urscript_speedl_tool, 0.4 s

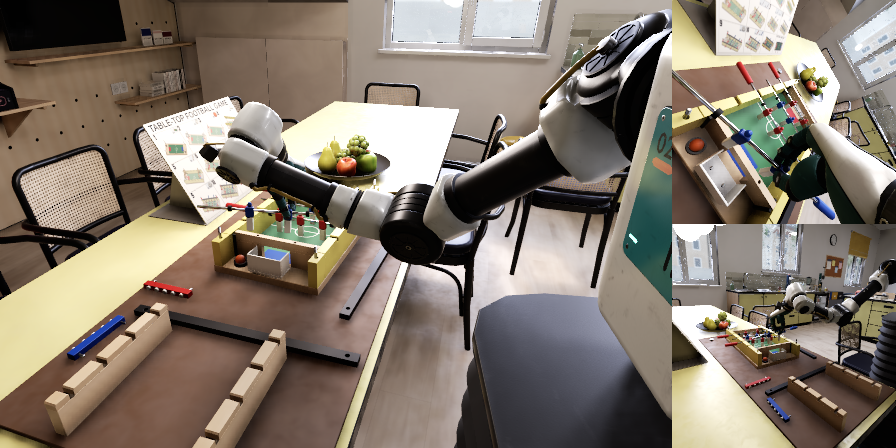R -100 378 824, 21 98 -2, 5 1 100, 6, tips 15 36 124, 24 57 125, 7 57 125, -10 42 56, -22 42 51. Base. Camera 1286, 0 45 90, 100 0 0

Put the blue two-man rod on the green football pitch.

speedl(in_tool([-0.022, 0.092, 0.116, 0.01, -0.13, 0.67]), a=5)
rq_move(255)
set_thumb([0.000, 0.000, 0.000])
set_index([0.000, 0.000, 0.000])
set_middle([0.000, 0.000, 0.000])
set_ring([0.000, 0.000, 0.000])
set_little([0.000, 0.000, 0.000])
set_base([0.000, 0.000, 0.000])
